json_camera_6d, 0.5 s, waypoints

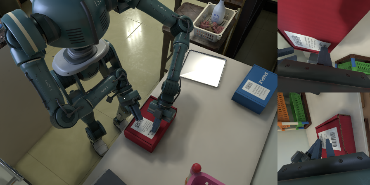R 0 113 1027, 44 90 7, -51 18 84, 14. L 71 165 1020, -29 88 37, 84 42 -35, 0. Base. Camera 1734, -4 -58 -81
{"right": {"position": [0.000, 0.113, 1.027], "rotation": [-0.743, 0.405, -0.533, -0.507, 0.179, 0.843], "gripper": 0.014}, "left": {"position": [0.071, 0.165, 1.020], "rotation": [0.465, -0.205, 0.861, 0.836, 0.422, -0.351], "gripper": 0.000}, "base": [0.000, 0.000, 0.000]}

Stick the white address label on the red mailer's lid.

{"right": {"position": [-0.059, 0.115, 0.980], "rotation": [-0.743, 0.406, -0.533, -0.507, 0.178, 0.843], "gripper": 0.045}, "left": {"position": [0.064, 0.120, 1.004], "rotation": [0.468, -0.213, 0.858, 0.836, 0.422, -0.351], "gripper": 0.045}, "base": [0.000, 0.000, 0.000]}
